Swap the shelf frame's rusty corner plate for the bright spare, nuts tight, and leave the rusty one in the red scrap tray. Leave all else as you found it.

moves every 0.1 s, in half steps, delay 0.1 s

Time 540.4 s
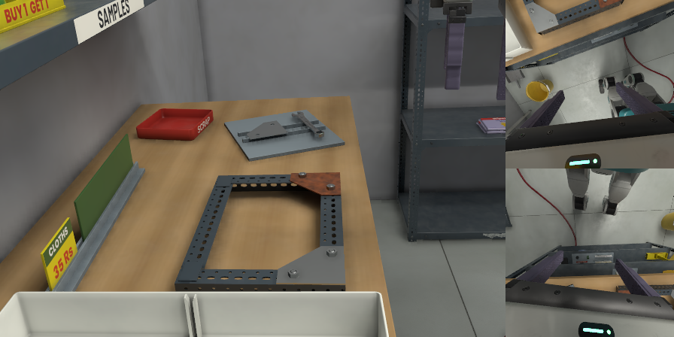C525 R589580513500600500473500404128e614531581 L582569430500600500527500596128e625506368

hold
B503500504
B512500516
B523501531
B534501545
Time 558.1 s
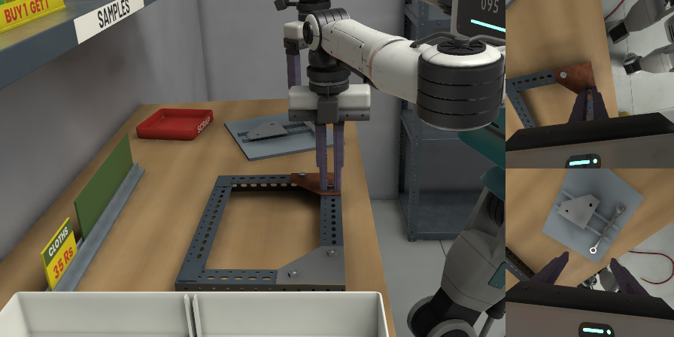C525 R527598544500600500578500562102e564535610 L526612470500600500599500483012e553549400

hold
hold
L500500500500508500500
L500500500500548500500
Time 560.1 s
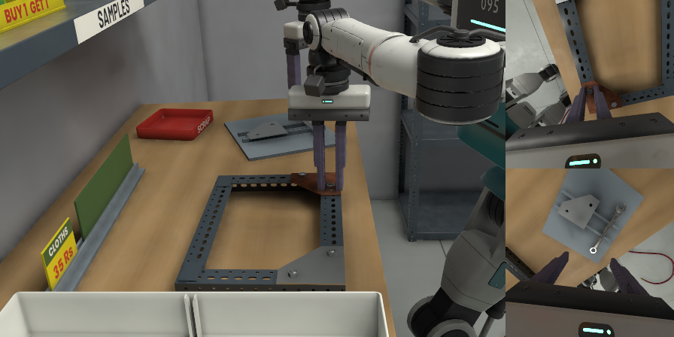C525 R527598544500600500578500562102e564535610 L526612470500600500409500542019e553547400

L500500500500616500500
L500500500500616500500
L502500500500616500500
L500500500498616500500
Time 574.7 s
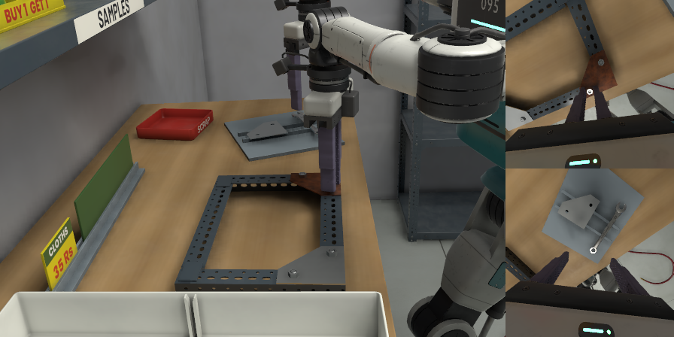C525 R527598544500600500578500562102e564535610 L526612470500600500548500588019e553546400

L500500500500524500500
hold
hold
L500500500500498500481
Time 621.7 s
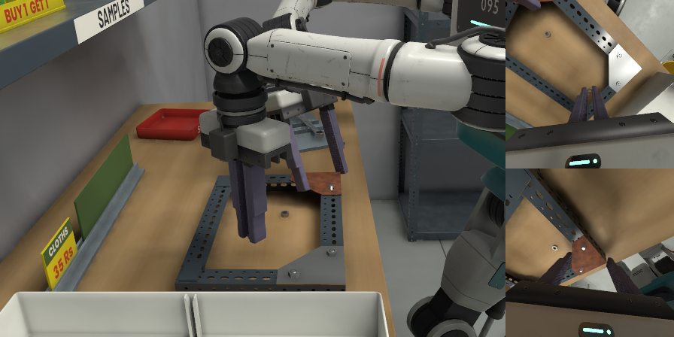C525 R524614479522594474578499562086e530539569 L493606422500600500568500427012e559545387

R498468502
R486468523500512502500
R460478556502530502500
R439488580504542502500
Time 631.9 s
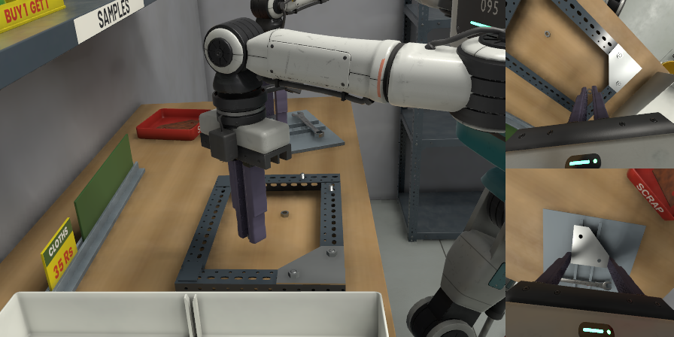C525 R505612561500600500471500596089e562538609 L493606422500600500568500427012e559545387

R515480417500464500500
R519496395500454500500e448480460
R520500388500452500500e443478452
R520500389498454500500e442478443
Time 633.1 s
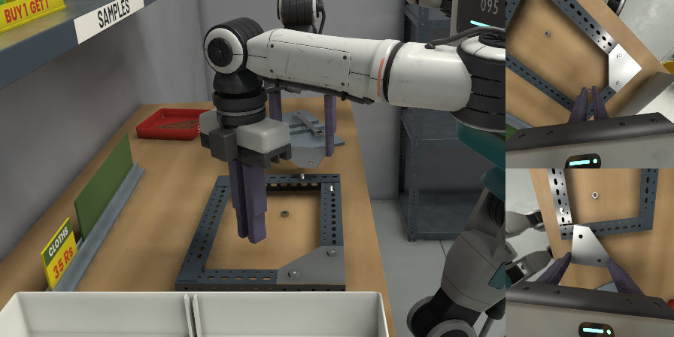C525 R518608498500600501405500532089e532530570 L493606422500600500568500427012e559545387

R512512443498476500500
R503512472498488502500
hold
hold
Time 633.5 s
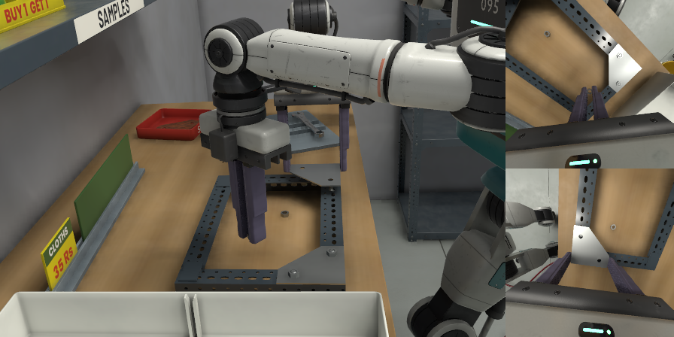C525 R521610484500600500401500511089e528531557 L493606422500600500568500427012e559545387

R500500502500500500500
hold
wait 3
R502506498
R502512498
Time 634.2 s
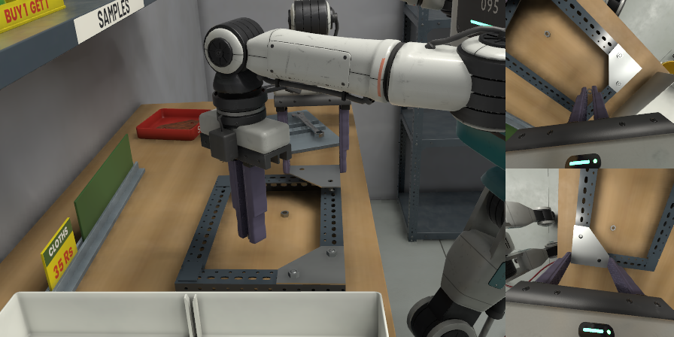C525 R520610484500600500401500511089e528531557 L493606422500600500568500427012e559545387

R500514500
R500512500
R500508500
hold
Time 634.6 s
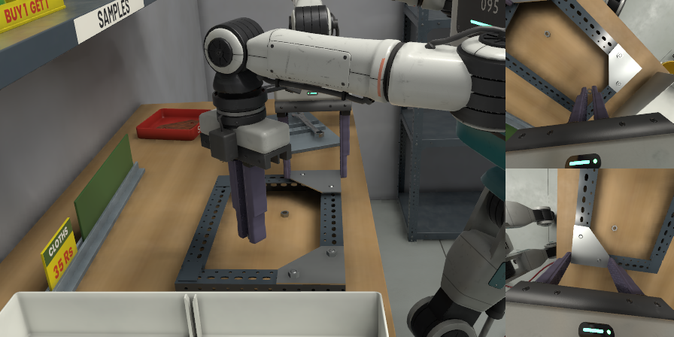C525 R521613483500600500401500511089e528532557 L493606422500600500568500427012e559545387

hold
hold
R500500500500500500513
hold
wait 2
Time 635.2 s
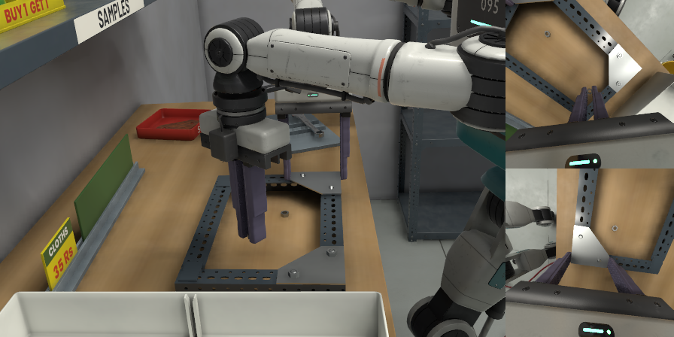C525 R521613483500600500401500511095e528532557 L493606422500600500568500427012e559545387

hold
hold
R500492500
R500476500
R499466506500506500500
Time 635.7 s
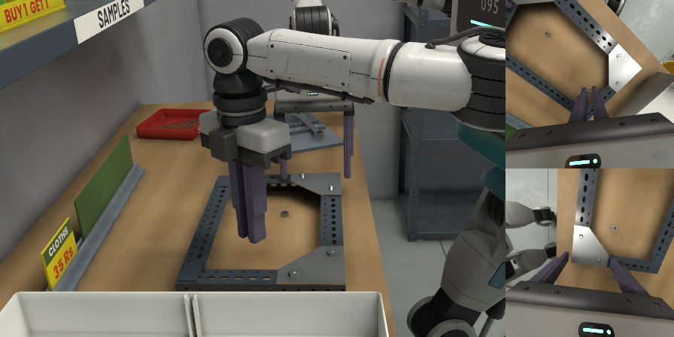C525 R521612483500600500401500511102e528532557 L493606422500600500568500427012e559545387

R500464514500514500500
R502474538500536498500 L504500515
R503488569500566498500 L514500538
R504500591500588498500e531490582 L523500565
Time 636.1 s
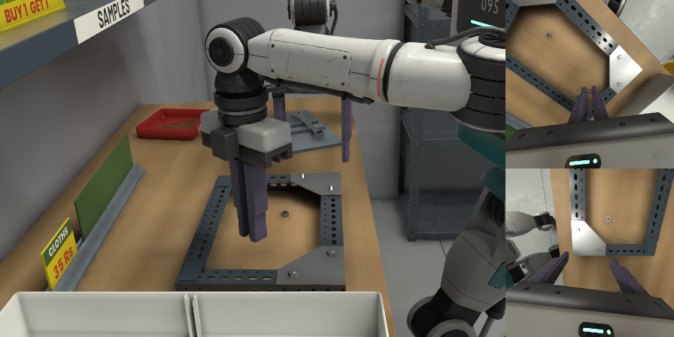C525 R521606489500600500405500531102e529529562 L493606424500600500568500427012e559545387

R506504597502594498500 L533500588
R506502597502594498500 L538500601
R506502597502594498500 L539498605
R506504597502594498500 L541500605
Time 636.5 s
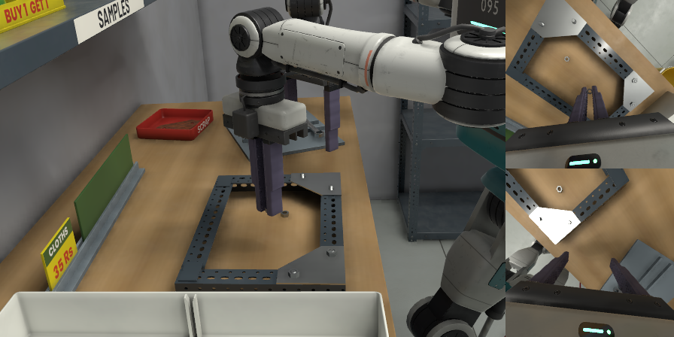C525 R522606513501600500456501590102e540529585 L501606447500600499568500427012e555545395

R504504597504594498500e556508574 L539500605
R504502597504594498500e561508569 L539500605
R506502595504592498500e565518567 L539500605
R506504595504592498500e566524559 L538504599
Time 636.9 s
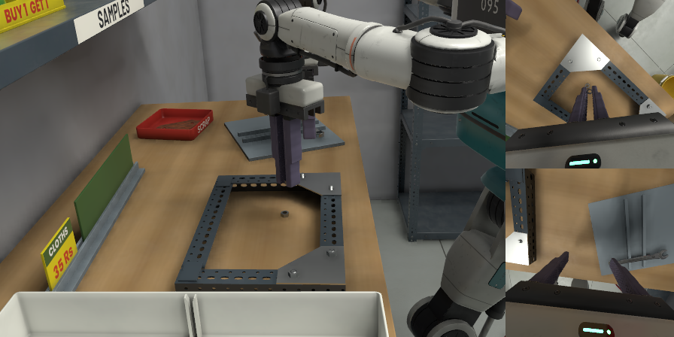C525 R522607532502600500517500599102e550530598 L509606467500600499568499427012e552545404

R504504597504594498500e569526554 L533508590
R504502595504594498500e569528548 L523514565
R506502597504594500500e570530540 L511518529
R505502585504582498500 L502516504
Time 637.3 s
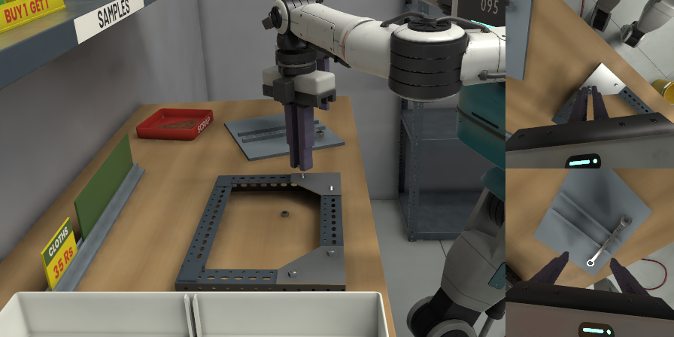C525 R523607553503600500577498563102e565536611 L515608484500600499568499427012e549546417

R503502565504562498500 L498508498502500500500
R500502540504540500500
R500500518 L500500500
hold
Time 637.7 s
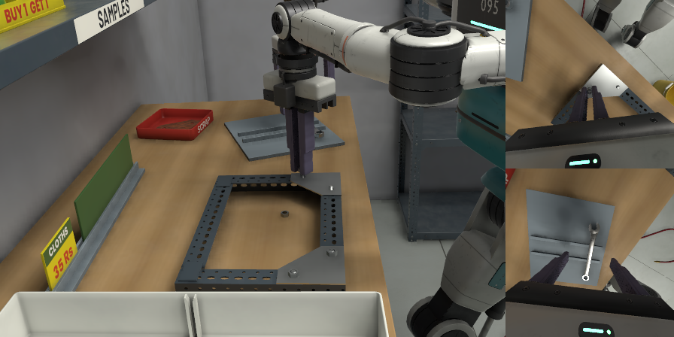C525 R524608565503600500596497526102e577542616 L515610484500600500568500427012e549547417

hold
R500500498500500500500
hold
hold
hold
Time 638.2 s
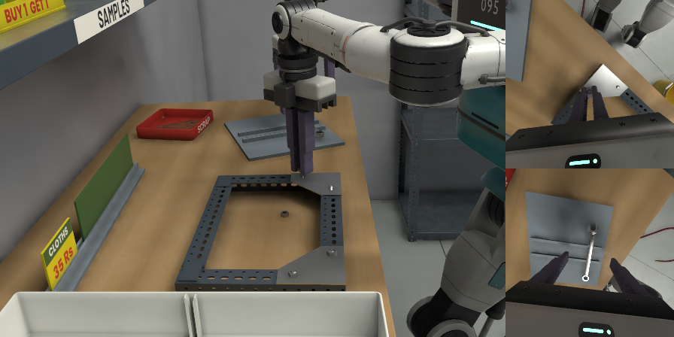C525 R524608565503600501596497526102e576542616 L515610484500600500568500427012e549547417

L500504500
L500506502
L500506500
L500506500
L500506500
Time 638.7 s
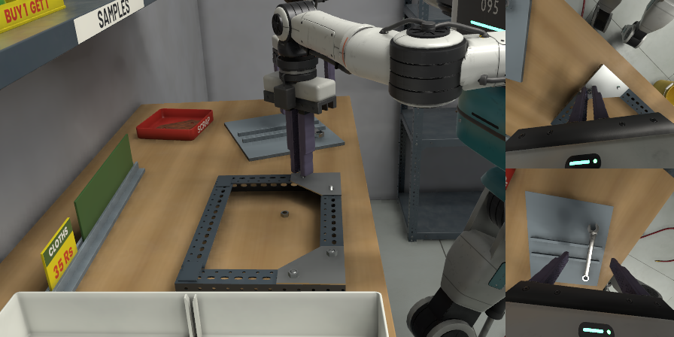C525 R524608565503600501596497527102e576542616 L515611484500600500568500427012e549548417

L500506500
hold
hold
hold
L500504500500546500500
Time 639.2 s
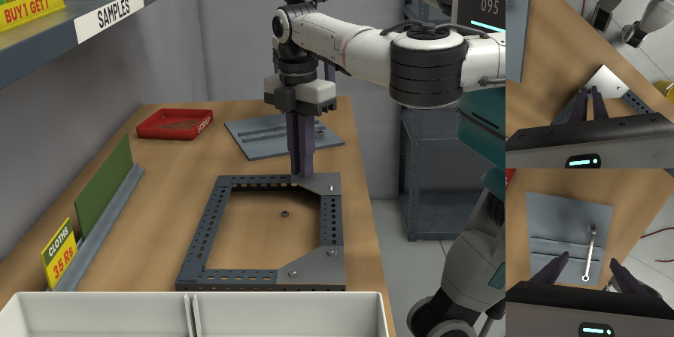C525 R524608565503600501596497527102e576542616 L515612484500600500568500427012e549548417

L500504500500590500500
L500504500500606500500
L500504500500608500500
L500504500500610500500
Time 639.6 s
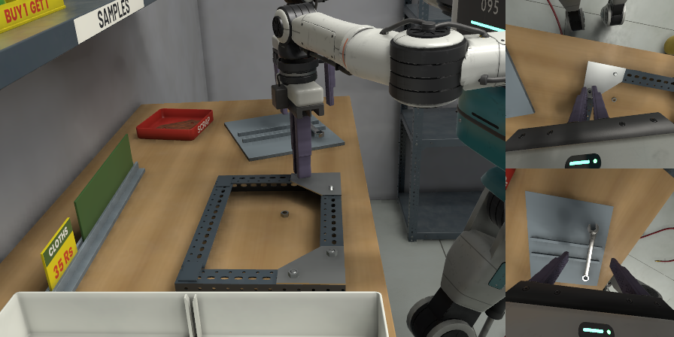C525 R524608565503600501596497527102e576542616 L515612484500600500512500401012e549548417

L500504500500610500500
L500504500500610500500
L500504500500608500500
L500504500500608500500
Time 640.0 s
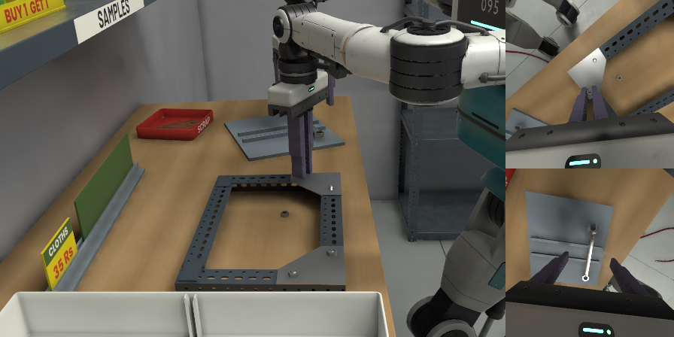C525 R524608565503600501596497527102e576542616 L515612484500600500436500423012e549547417

L500504500500610500500
L500504500500610500500
L500504500500610498500
L500504500500608498500
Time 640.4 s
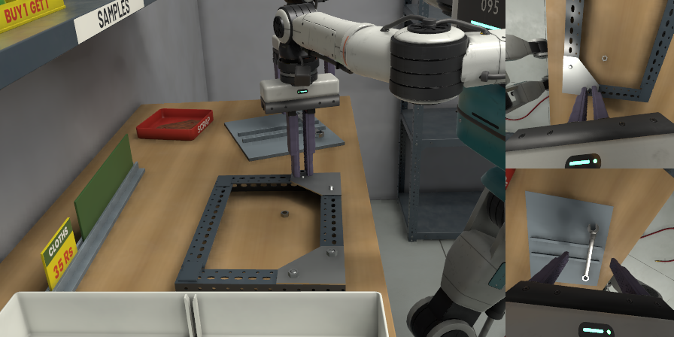C525 R524608565503600501596497527102e576542616 L515612484500600500400500494012e549547417

L500504500500608500500
L500504500500610500500
L500504500500610500500
L500504500500608500500
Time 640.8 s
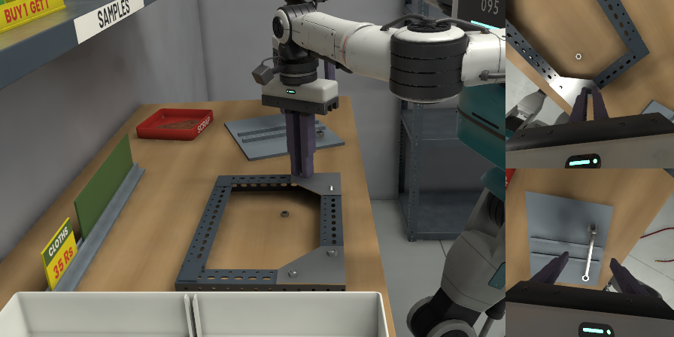C525 R524608565503600501596497527102e576542616 L515612484500600500427500568012e549546417

L500504500500608500500
L500504500500610500500
L500504500500610500500
L500504500500610500500
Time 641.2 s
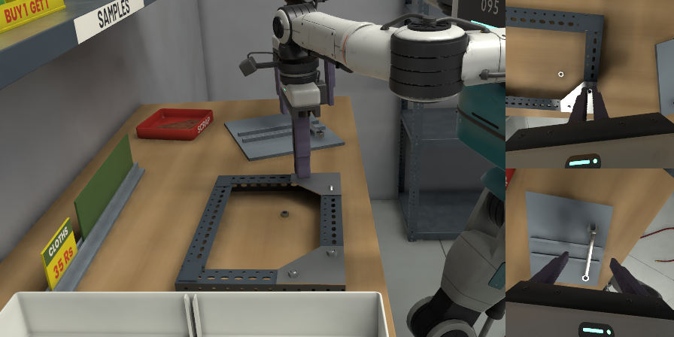C525 R524608565503600501596497527102e576542616 L515612484500600500499500600012e549546417

L500504500500602500500
L500504500500564500500
hold
hold
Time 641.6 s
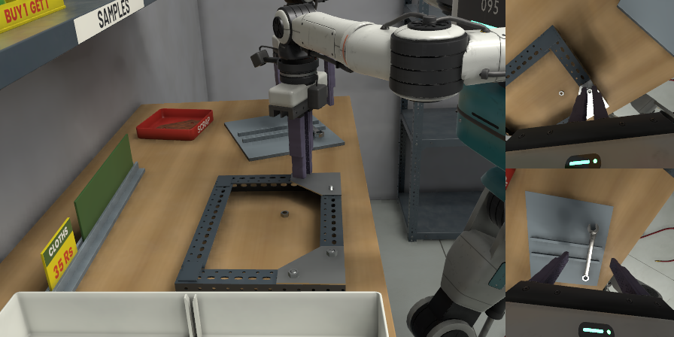C525 R524608565503600501596497527102e576542616 L515612484500600500554500584012e549546417

hold
L500504500500502500510
L500504500500502500507
hold
hold
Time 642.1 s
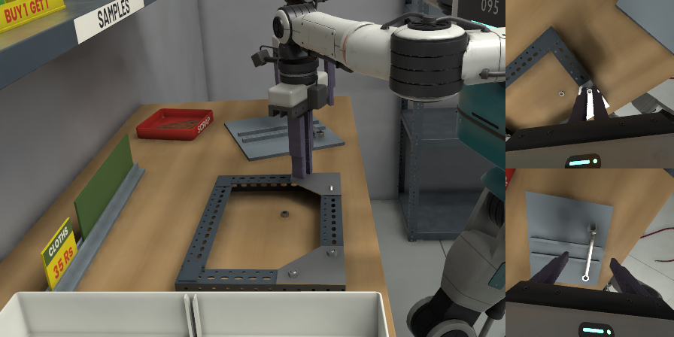C525 R524608565503600501596497527102e576542616 L515612484500600500555500583020e549546417

L500500500
hold
L500498500500474500500
L500498500500428500500
L500500500500396500500
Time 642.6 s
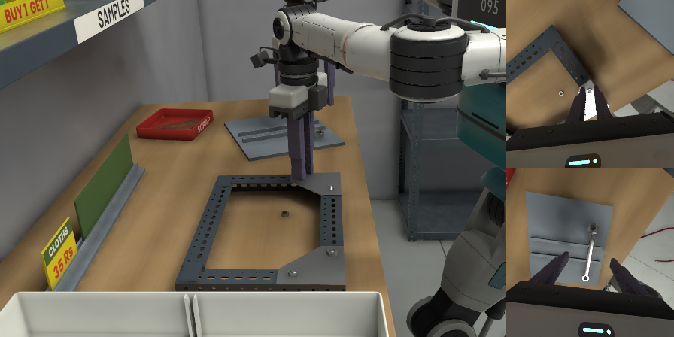C525 R524608565503600501596497527102e576542616 L515612484500600500549500587019e549546417

L500500500500386500500
L500500500500384500500
L500500500500384500500
L500500500500384500500
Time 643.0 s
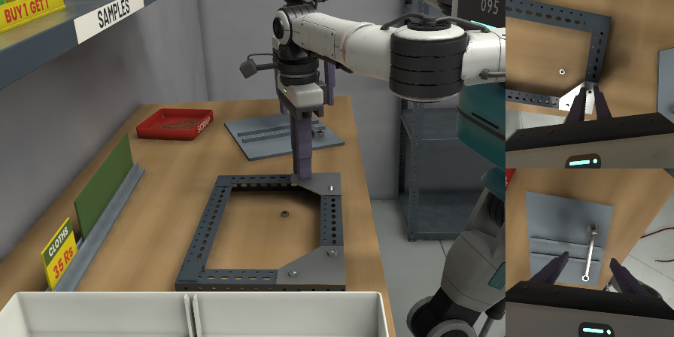C525 R524608565503600501596497527102e576542616 L515612484500600500469500595019e549546417

L500500500500384500500
L500500500500384500500
L500500500500384500500e500508502
L500500500500384500500
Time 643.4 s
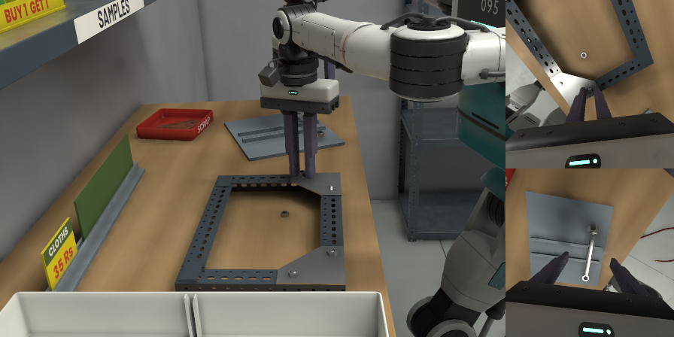C525 R524608565503600501596497527102e576542616 L515612484500600500407500537019e549546417

L500500500500384500500
L500500500500384500500
L500500500500384500500
L500500500500384500500
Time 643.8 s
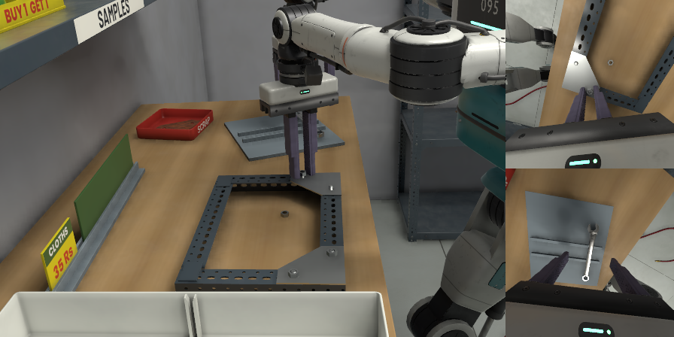C525 R524608565503600501596497527102e576542616 L515612484500600500412500453019e549547417

L500500500500384502500
L500500500500384502500
L500498500500384500500
L500498500500386500500
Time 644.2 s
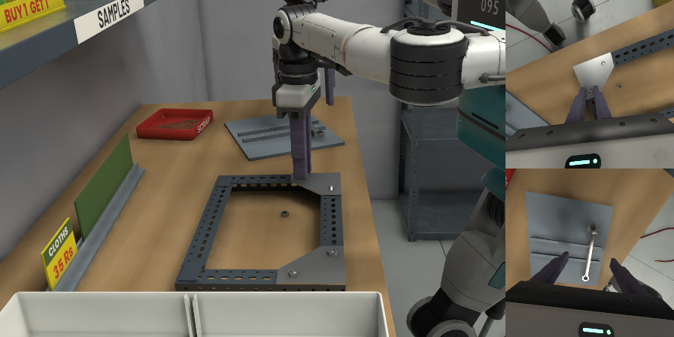C525 R524608565503600501596497527102e576542616 L515612484500600500480500402019e549547417

L500500502500386500500
L500500502500384500500
L500500500500384500500
L500500500500384500500
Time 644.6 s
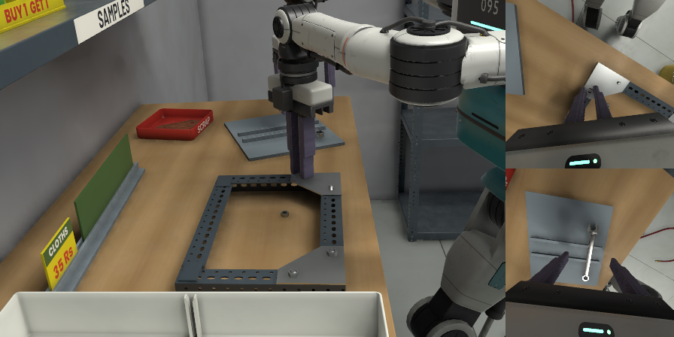C525 R524608565503600501596497527102e576542616 L515612484500600500570500428019e549547417

L500500500500384500500
L500500500500410500500
L500500500500456500500e500508502
hold
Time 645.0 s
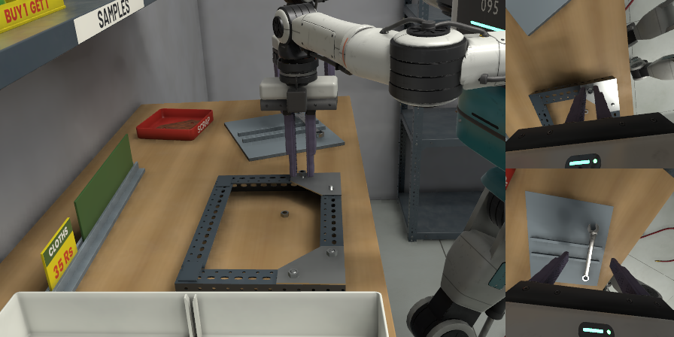C525 R524608565503600501596497527102e576542616 L515612484500600500599500489019e549547417

hold
hold
L500500500500502500481
hold
L500500500500500500500
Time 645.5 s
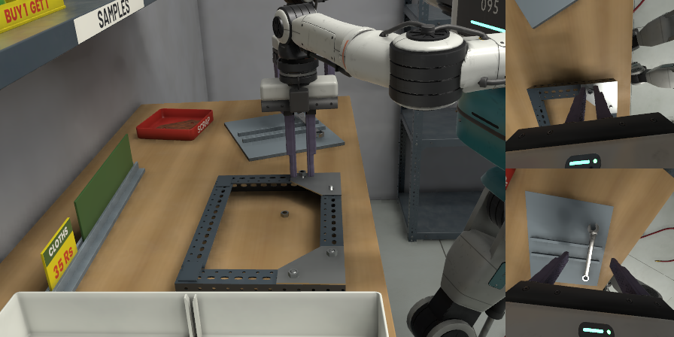C525 R524608565503600501596497527102e576542616 L515612484500600500600500494019e549548417

hold
hold
hold
L500500500500524500500
L500500500500566500500
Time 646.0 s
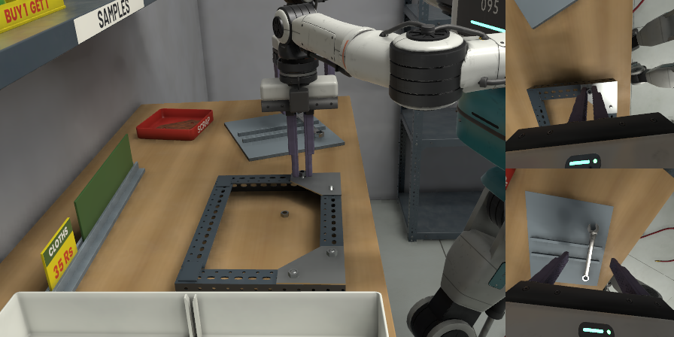C525 R524608565503600501596497527102e576542616 L515612484500600500600500494012e549548417

L500500500500596500500
L500500500500606500500
L500500500500606500500
L500500500500606500500
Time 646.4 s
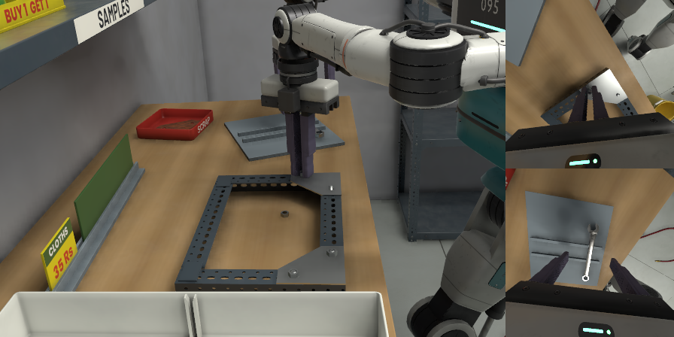C525 R524608565503600501596497527102e576542616 L515612484500600500570500429012e549548417

L500500500500608500500
L500500500500608500500
L500500500500606500500
L500500500500606500500
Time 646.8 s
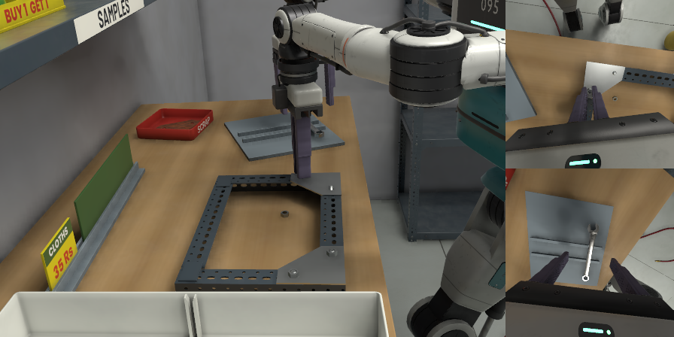C525 R524608565503600501596497527102e576542616 L515612484500600500507500400012e549547417

L500500500500606500500
L500500500500606500500
L500500500500608500500
L500500500500608500500
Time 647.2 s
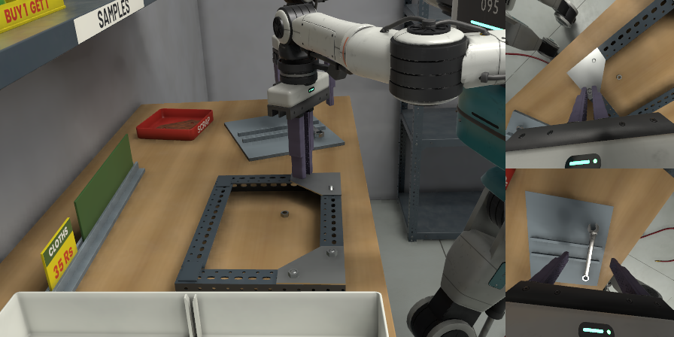C525 R524608565503600501596497527102e576542616 L515612484500600500434500425012e549547417

L500500500500606500500
L500500500500606500500
L500500500498606500500
L500500500498606500500
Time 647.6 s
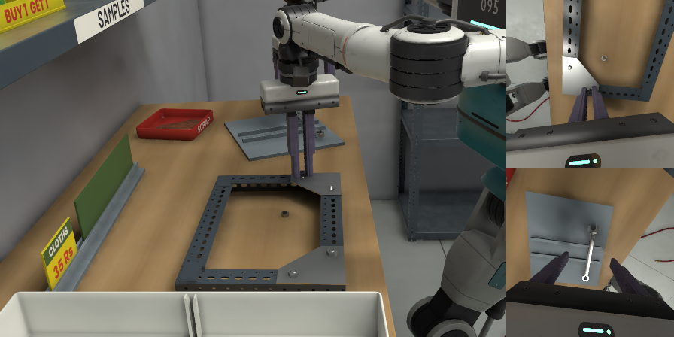C525 R524608565503600501596497527102e576542616 L515612484500600500400500496012e549546417

L500500500500608500500
L500500500500608500500
L500500500500606500500
L500500500500606498500
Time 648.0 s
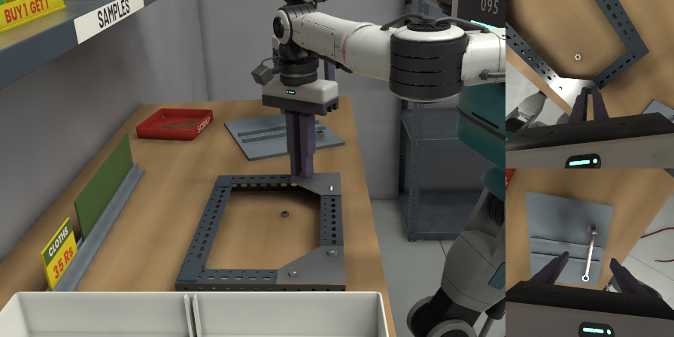C525 R524608565503600501596497527102e576542616 L515612484500600500436500576012e549546417

L500500500500608500500
L500500500500608500500
L500500500498606500500
L500500500498606500500
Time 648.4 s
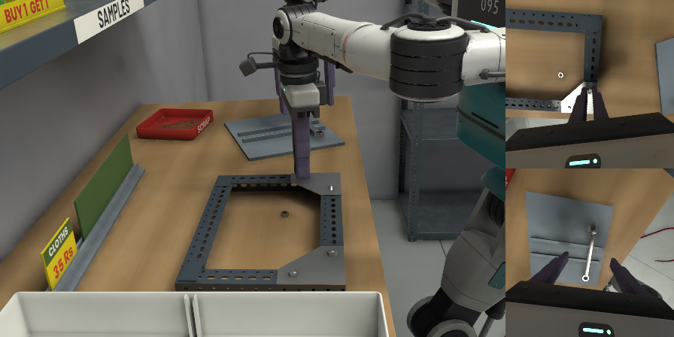C525 R524608565503600501596497527102e576542616 L515612484500600500501500600012e549546417

L500500500500582500500
L500500500500540500500
hold
hold
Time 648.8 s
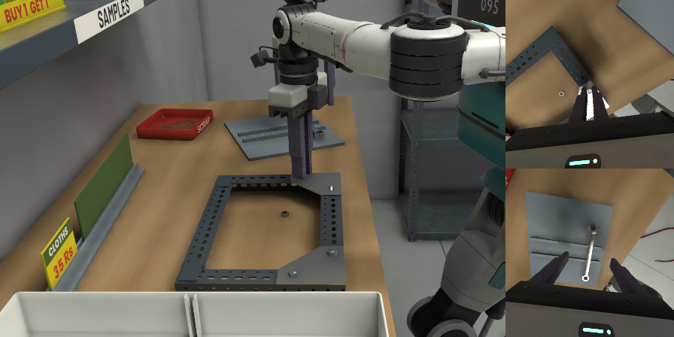C525 R524608565503600501596497527102e576542616 L515612484500600500555500584012e549546417

L500500500500500500510
L500500500500500500507
hold
hold
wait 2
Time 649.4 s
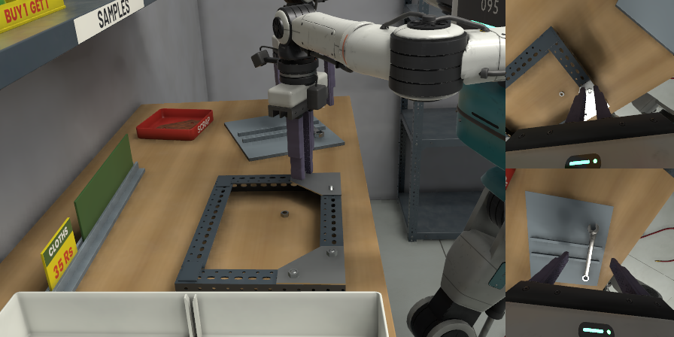C525 R524608565503600501596497527102e576542616 L515612484500600500555500583019e549546417

L500500500500492500500
L500500500500452500500
L500500500500408500500
L500500500500388500500
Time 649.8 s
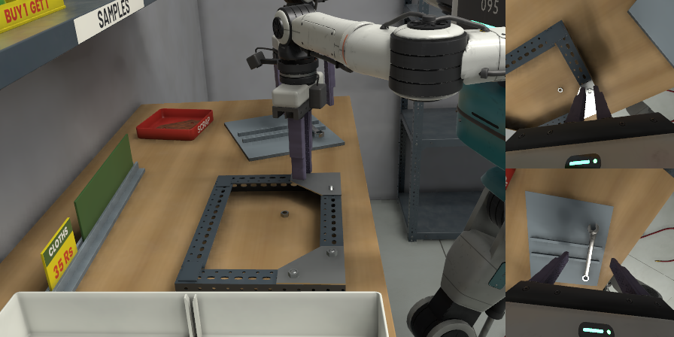C525 R524608565503600501596497527102e576542616 L515612484500600500533500594019e549546417

L500500500500384500500
L500500500500384500500
L500500500500384500500
L500500500500384500500e500506500
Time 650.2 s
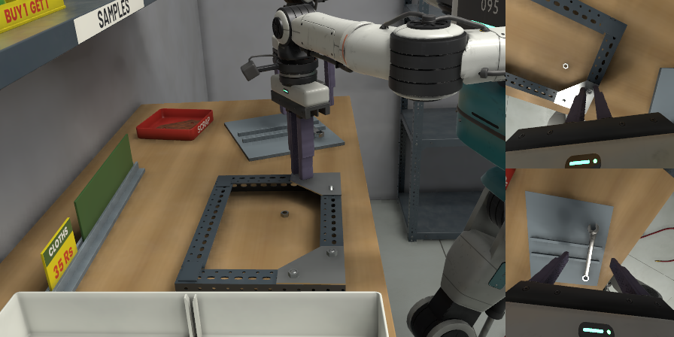C525 R524608565503600501596497527102e576542616 L515612484500600500449500586019e549546417

L500500500500384500500
L500500500500384500500
L500498500500384502500
L500500500500386502500
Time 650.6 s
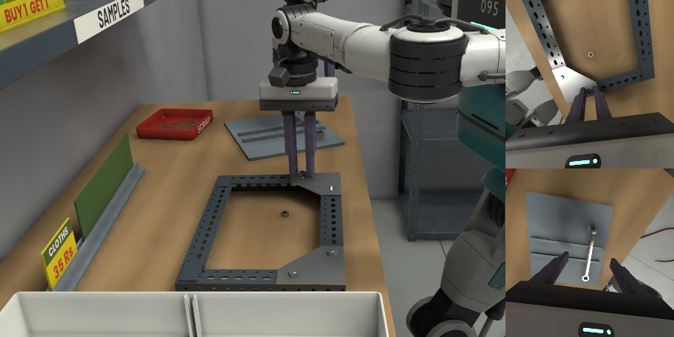C525 R524608565503600501596497527102e576542616 L515612484500600500400500505019e549546417

L500500498500386500500
L500500498500384500500
L500500500500384500500
L500500500500384500500
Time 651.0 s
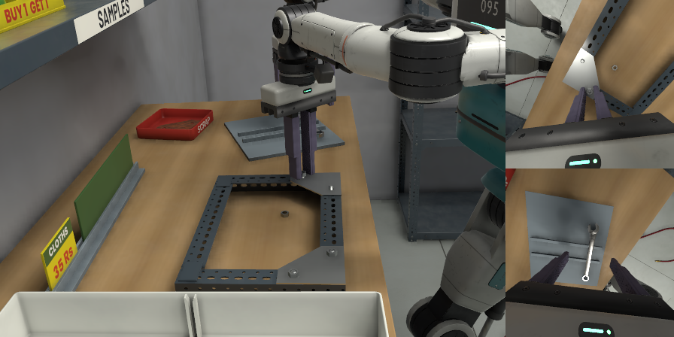C525 R524608565503600501596497527102e576542616 L515612484500600500424500435019e549546417

Re500500502 L502500500500384500500e500510498
L500500500500384500500
L500502500500384502500
L500502500500384502500
